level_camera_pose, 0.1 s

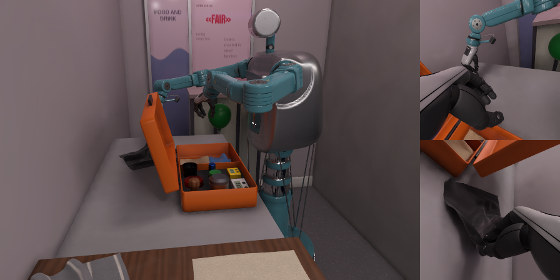R -280 440 1500, -17 97 15, -21 11 -97, 0, tips 15 39 126, 21 51 126, 4 48 126. L -11 327 1348, 22 91 36, 85 0 -53, 27, tips 15 -26 124, 21 -68 126, 4 -68 125. Base. Camera 1340, 0 31 95, 100 0 0
R430610625483597515479511403000t500500500i500500500m500500500 L497582587522591536585500447027t500500500i500500500m500500500 B500500500

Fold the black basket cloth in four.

R430606630480596517484514402000t501515495i499491497m501494497 L497582587522591536585500447026
